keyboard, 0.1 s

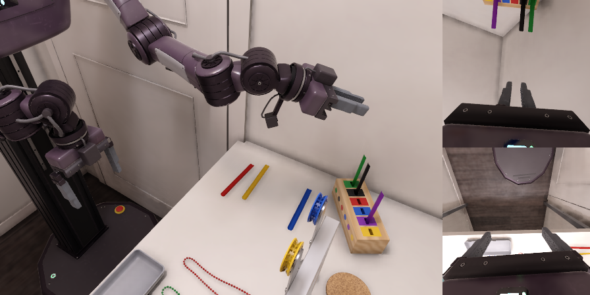R -284 522 472, 13 99 -8, 50 0 87, 110. L 259 342 507, 94 34 -2, 3 0 100, 18. Camera 663, -1 66 75, 100 1 0

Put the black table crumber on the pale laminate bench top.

R> d1 f9 s1 L> f10
